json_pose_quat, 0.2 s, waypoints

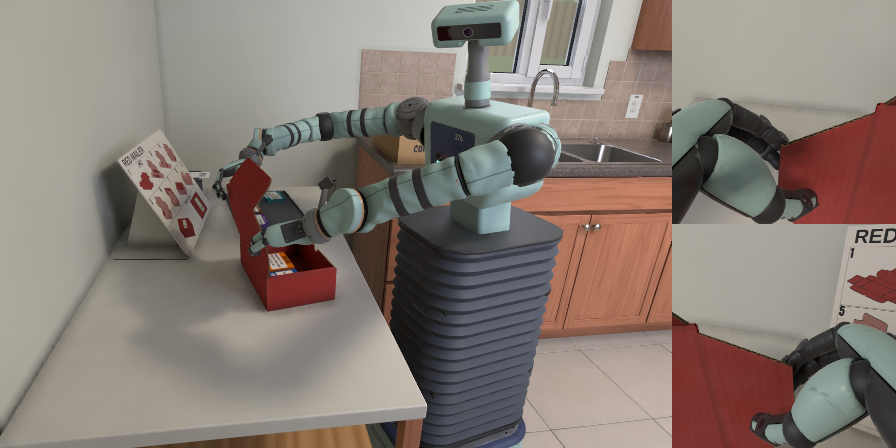R 641 -168 979, 13 75 -64, 99 -17 0, 28, tips 13 19 104, 18 60 105, 3 60 105. L 641 172 980, 14 -76 -64, -98 -18 0, 28, tips 13 -19 104, 17 -60 105, 3 -60 105. Base. Camera 860 999 1359, -38 -85 -36, -92 39 5
{"right": {"position": [0.641, -0.168, 0.979], "rotation": [0.271, -0.694, -0.584, -0.323], "gripper": 0.028, "thumb": [0.013, 0.019, 0.104], "index": [0.018, 0.060, 0.105], "middle": [0.003, 0.060, 0.105]}, "left": {"position": [0.641, 0.172, 0.980], "rotation": [0.271, 0.694, -0.582, 0.325], "gripper": 0.028, "thumb": [0.013, -0.019, 0.104], "index": [0.017, -0.060, 0.105], "middle": [0.003, -0.060, 0.105]}, "base": [0.000, 0.000, 0.000]}

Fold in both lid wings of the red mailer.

{"right": {"position": [0.641, -0.169, 0.979], "gripper": 0.024, "thumb": [0.013, 0.022, 0.104], "index": [0.018, 0.056, 0.105], "middle": [0.003, 0.057, 0.105]}, "left": {"rotation": [0.271, 0.694, -0.582, 0.326], "gripper": 0.023, "thumb": [0.013, -0.023, 0.104], "index": [0.017, -0.057, 0.105], "middle": [0.003, -0.056, 0.105]}}
